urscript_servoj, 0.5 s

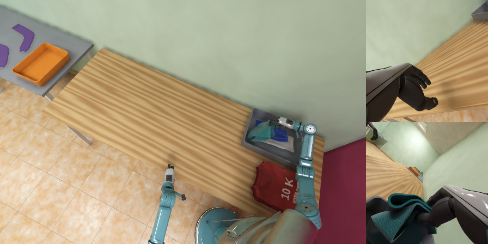R joints 44 50 17 69 84 -82 -52, 567 -510 208, 38 24 -89, 76 47 45, 5, tips 19 32 126, 22 53 127, 4 52 127. L joints 59 58 -45 109 60 -54 17, 578 249 162, 23 -12 -97, -86 43 -26, 37, tips 15 -21 124, 21 -73 126, 4 -73 125. Torso joints 262. Base. Camera 403 354 1296, 36 -26 -90, -45 -89 8
servoj([0.7761, 0.8644, 0.2928, 1.2029, 1.4582, -1.4297, -0.8998]) # right
rq_move(241) # right
set_thumb([0.019, 0.032, 0.126]) # right
set_index([0.022, 0.053, 0.127]) # right
set_middle([0.004, 0.052, 0.127]) # right
servoj([1.0246, 1.0149, -0.7790, 1.9083, 1.0420, -0.9492, 0.2957]) # left
rq_move(157) # left
set_thumb([0.015, -0.021, 0.124]) # left
set_index([0.021, -0.073, 0.126]) # left
set_middle([0.004, -0.073, 0.125]) # left
set_torso([0.262])
set_base([0.000, 0.000, 0.0000])

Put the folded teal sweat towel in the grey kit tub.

servoj([0.6127, 0.8494, 0.4441, 1.2138, 1.5284, -1.4242, -1.0038]) # right
rq_move(255) # right
set_thumb([0.019, 0.067, 0.111]) # right
set_index([0.018, 0.029, 0.115]) # right
set_middle([0.004, 0.041, 0.120]) # right
set_base([0.000, 0.000, 0.0004])
